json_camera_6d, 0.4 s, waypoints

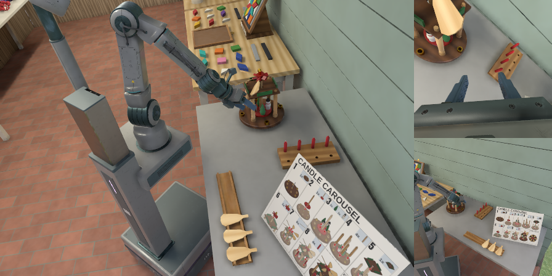R 169 -128 1280, 73 40 56, 57 9 -81, 58. Base. Camera 1027, -14 -73 -67
{"arm": {"position": [0.169, -0.128, 1.280], "rotation": [0.374, -0.913, 0.162, 0.575, 0.091, -0.813], "gripper": 0.058}, "base": [0.000, 0.000, 0.000]}

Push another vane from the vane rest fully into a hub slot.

{"arm": {"position": [0.161, 0.023, 1.230], "rotation": [0.647, -0.762, -0.015, 0.417, 0.371, -0.830], "gripper": 0.058}, "base": [0.000, 0.000, 0.000]}
